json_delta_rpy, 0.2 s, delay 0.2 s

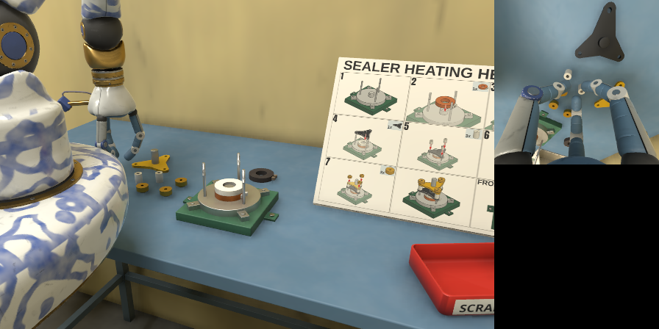R 384 109 73, -1 -1 -100, 100 9 -1, 20, tips 0 -19 146, 15 8 146, -16 9 146. Base. Camera -280 -458 404, 85 35 -39, 38 -92 0

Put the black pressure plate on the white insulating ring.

{"arm": {"position": {"x": 0.6, "y": 24.7, "z": -6.5}, "rotation": {"roll": 0.0, "pitch": -0.1, "yaw": -1.5}}}
